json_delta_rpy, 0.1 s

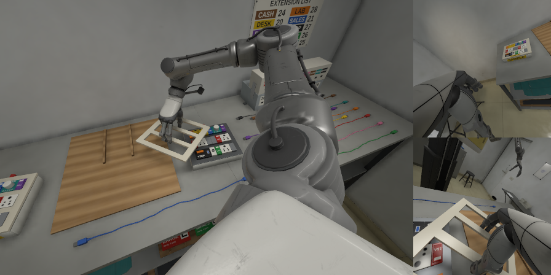R 528 -401 129, 0 5 -100, -21 98 4, 78, tips 11 5 134, 26 99 135, 7 99 135, -11 46 60. L 406 561 310, 0 0 -100, -100 0 0, 104, tips 9 10 133, 25 -112 135, 6 -113 135, -11 -113 131. Base. Head -52 46. Camera 103 -64 643, 42 -55 -72, -79 -61 0

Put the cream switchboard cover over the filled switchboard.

{"right": {"position": {"x": -13.0, "y": -14.8, "z": -1.6}, "rotation": {"roll": -0.2, "pitch": 0.0, "yaw": 3.3}, "grip": 0.61}}
